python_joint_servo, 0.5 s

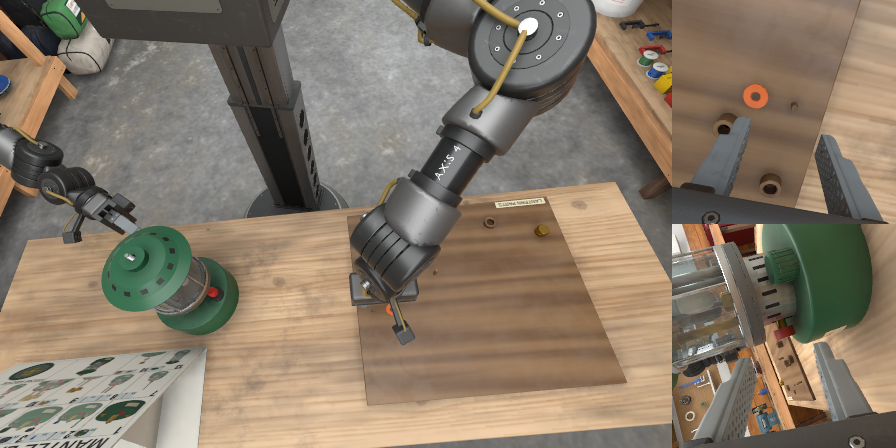R joints 46 46 -99 106 9 2 -42, 451 -74 121, 35 88 -31, -12 -29 -95, 46. L joints 87 50 -123 90 -56 -1 -36, 494 431 89, 0 0 -100, 24 -97 0, 51. Torso joints 931. Base. Camera 651 413 735, -43 -13 -89, -17 98 -6
right.servo_j([0.809, 0.797, -1.728, 1.851, 0.165, 0.031, -0.732])
right.gripper.move(0.046)
left.servo_j([1.526, 0.873, -2.141, 1.569, -0.970, -0.024, -0.636])
left.gripper.move(0.051)
torso.move(0.931)
base.move(0.000, 0.000, 0.000)

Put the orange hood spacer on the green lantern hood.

right.servo_j([0.811, 0.798, -1.728, 1.854, 0.164, 0.029, -0.732])
left.servo_j([1.466, 0.906, -2.126, 1.480, -0.933, -0.008, -0.749])
torso.move(0.930)
